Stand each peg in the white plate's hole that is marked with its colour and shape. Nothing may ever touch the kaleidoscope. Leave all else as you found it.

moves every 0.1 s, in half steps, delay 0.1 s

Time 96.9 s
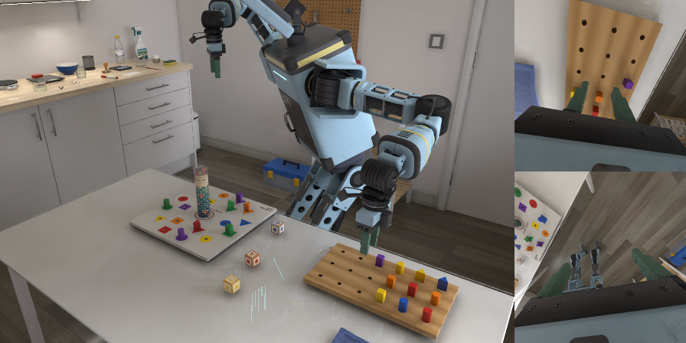C525 R457592692500600499475501597110e490528762 L578667483500600501561500579042e625592540

L551546474500496500500
L529546483500496500500
L511538492
L504528497
L500514500
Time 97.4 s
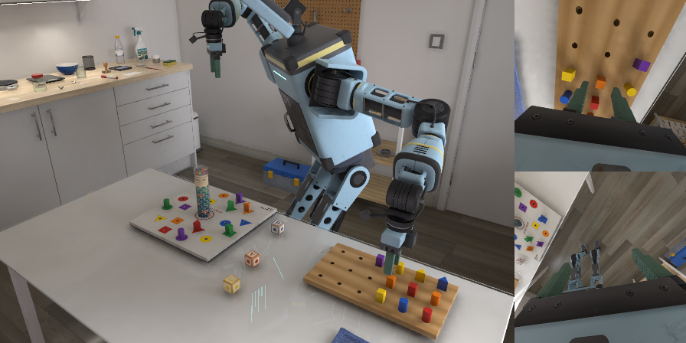C525 R457592692500600499475501597110e491528762 L590678477500600501558499582042e625595539

L500504500
hold
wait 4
L498500499
hold
hold
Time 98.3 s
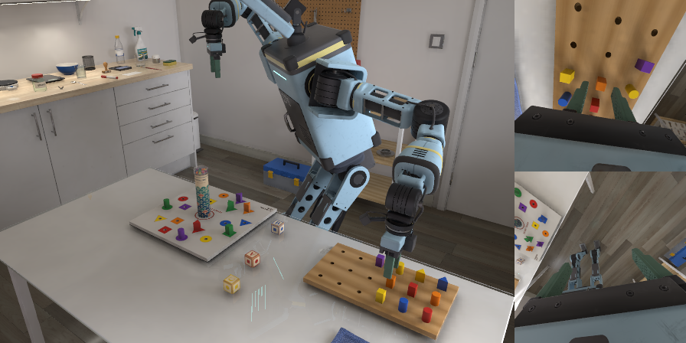C525 R457592692500600499475501597110e490528762 L590679477500600500558500582042e624596539

hold
L504512500500504500500
L510524498498508499500e499514502
L507530499e497520501
L502530501
L500524500
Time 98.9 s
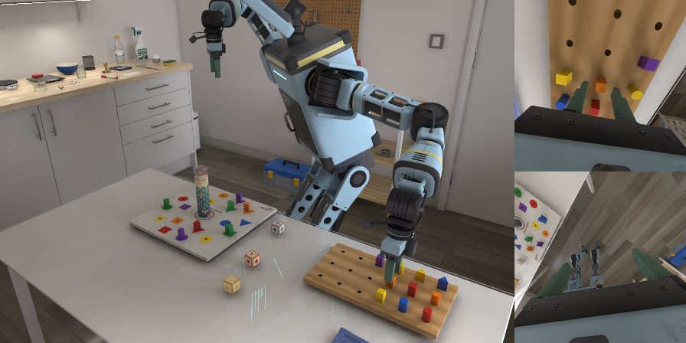C525 R457592692500600499475501597110e491528762 L591684476500600500560500580042e624598539

L500516500
L500508500
hold
hold
L500500500500500500460
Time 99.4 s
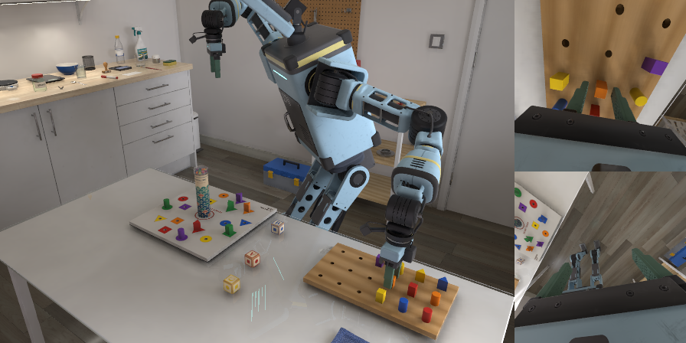C525 R457592692500600499475501597110e491527762 L591687476500600500561500580042e623600538

L500500500500500500460
L500500500500500500464
hold
hold
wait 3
L500478500
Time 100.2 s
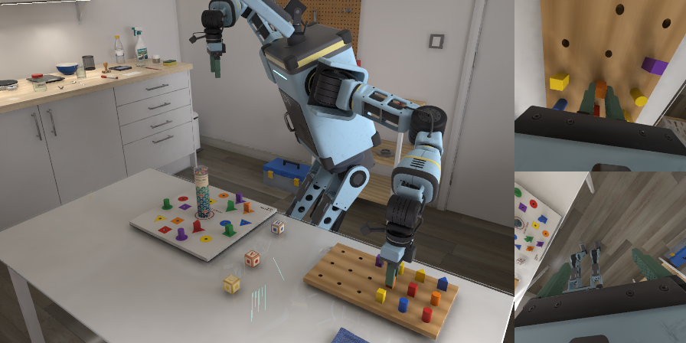C525 R457592692500600499475501597110e491527762 L591687476500600500561500580018e623600538

L497456501
L484438510502504501500
L468430520502508501500
L442436531500514500500e507476504
L420450540500518500500e499488497
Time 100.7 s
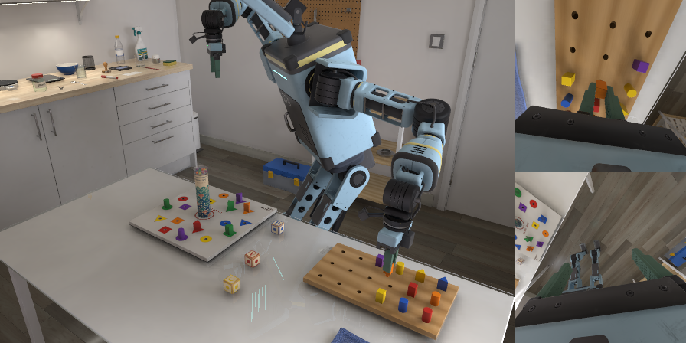C525 R457592692500600499475501597110e491527762 L587675478500600500563500578018e625594540

L408472546500522500500
L401488547503524499500
L397494545502526501500e468500466
L397498545500526500500e462504463
L397500545500526500500e451498455
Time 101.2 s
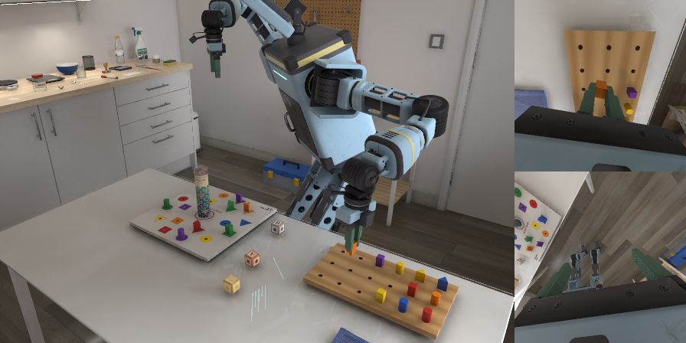C525 R457592692500600499475501597110e491528762 L562668490500600500577500564018e621591535

L398500543500526500500e445498454
L396498542500528500500
L396500542500528500500
L394496541501528503500
L398500543502530501500
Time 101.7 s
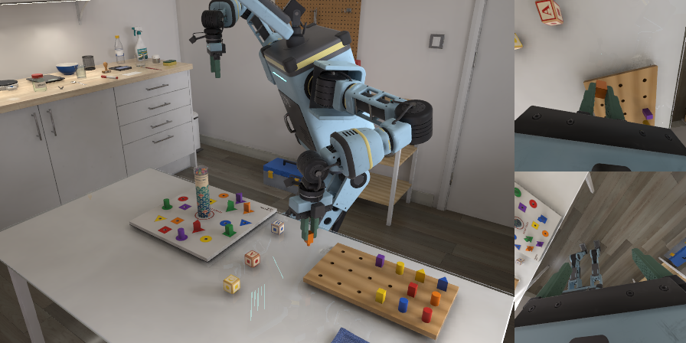C525 R457591692500600499475501597110e491529762 L534668501500600500591500542018e605591522

L396500542500530500500
L397498540500530500500
L396498542500530500500
L398498543499530502500e394486479
L398500543499530502500e391482486
